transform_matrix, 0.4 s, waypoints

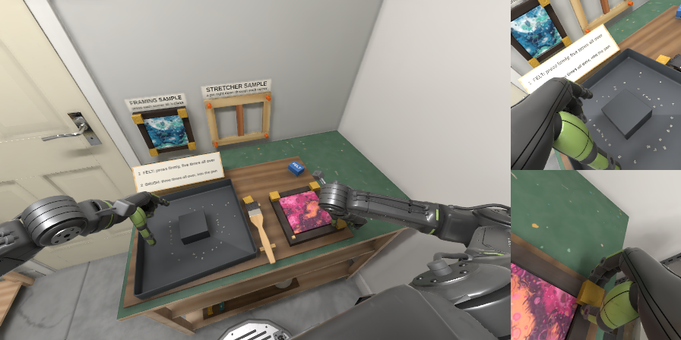R 309 -418 845, 2 0 -100, -9 -100 0, 26, tips 16 24 124, 25 65 125, 7 65 124, -10 42 56, -22 42 51. L 444 121 961, -10 -28 -95, -94 33 0, 71, tips 16 12 123, 15 -106 124, 6 -44 74, -10 -40 67, -21 -39 60. Base. Camera 94 -25 1428, 67 -25 -70, -35 -94 0
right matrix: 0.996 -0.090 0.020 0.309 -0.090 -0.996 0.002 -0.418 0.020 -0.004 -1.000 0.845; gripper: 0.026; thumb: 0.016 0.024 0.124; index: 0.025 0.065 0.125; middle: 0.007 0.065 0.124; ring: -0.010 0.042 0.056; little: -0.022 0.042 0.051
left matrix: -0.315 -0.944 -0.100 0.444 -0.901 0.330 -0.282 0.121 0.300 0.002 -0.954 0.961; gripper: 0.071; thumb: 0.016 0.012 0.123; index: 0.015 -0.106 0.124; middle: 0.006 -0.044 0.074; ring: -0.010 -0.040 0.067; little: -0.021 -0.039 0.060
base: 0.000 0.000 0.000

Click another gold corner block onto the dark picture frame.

right matrix: 0.996 -0.087 0.006 0.307 -0.087 -0.996 0.013 -0.416 0.005 -0.013 -1.000 0.831; gripper: 0.012; thumb: 0.019 0.060 0.110; index: 0.022 0.048 0.119; middle: 0.006 0.049 0.118; ring: -0.011 0.042 0.056; little: -0.021 0.042 0.052
left matrix: -0.314 -0.944 -0.103 0.444 -0.901 0.331 -0.281 0.120 0.299 0.004 -0.954 0.961; thumb: 0.015 0.012 0.123; ring: -0.010 -0.040 0.066
